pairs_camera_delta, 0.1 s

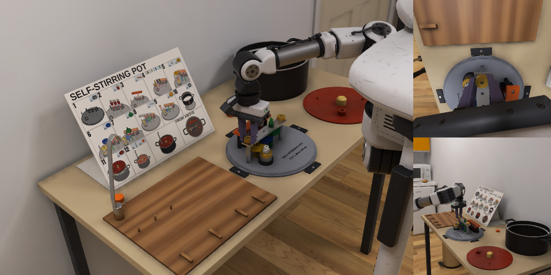R 119 0 1337, 6 84 55, -84 -26 48, 23. Base. Camera 835, -6 -84 -54

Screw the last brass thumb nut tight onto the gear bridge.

position x=-1 y=-1 z=+0 rotation rx=+1.2 ry=+18.0 rz=+11.7 grip=-9 | base forward=+0 left=+0 turn_left=+0.0
